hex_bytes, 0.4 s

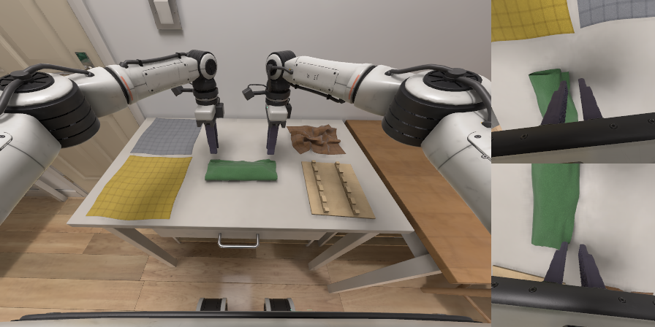R 88 399 431, 0 99 -11, 2 11 99, 22. L -112 398 435, 0 99 -10, 2 10 99, 22. Base. Head 0 48. Camera 1260, 0 74 67, 100 0 0

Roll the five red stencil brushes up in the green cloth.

80A7F27F07E28018018328287F27E580080080087B800800800800800
